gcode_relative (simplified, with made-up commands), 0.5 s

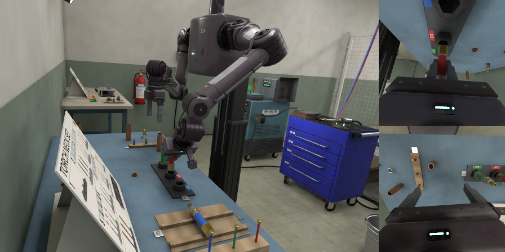R 371 60 183, 0 0 -100, 0 100 0, 110. L 398 309 86, -7 -71 -70, 99 -10 0, 20. Base. Camera 785 1077 434, -49 -83 -25, -87 49 8

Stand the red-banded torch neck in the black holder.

T1 G91 G1 X-0.3 Y-0.1 Z0.1
T2 G91 G1 X0.5 Y1.4 Z-10.6 A-0.4 B-0.3 C0.0 S0.0
